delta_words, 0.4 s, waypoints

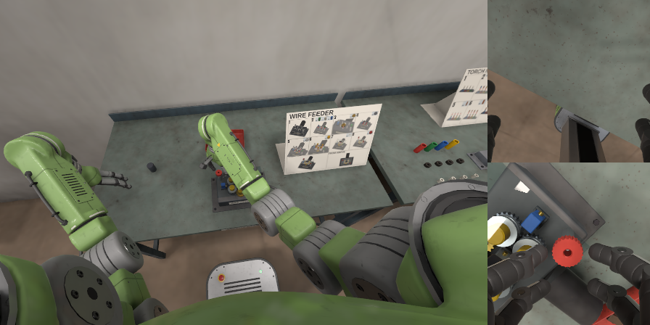R -93 698 404, 0 100 -1, -80 0 60, 36, tips 18 -26 147, 18 26 146, -18 25 146, -18 -26 146. L -472 611 253, 0 100 0, 80 0 61, 126, tips 18 74 147, 18 -74 147, -18 -74 147, -18 74 147. Base. Head -8 58. Camera 830, 0 85 53, 100 0 0

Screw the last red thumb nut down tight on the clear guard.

R left 9 up 1 away 4 ccw 35 open 1t500499500i500500500m500500500r500500500 L right 0 B500500500 E499499
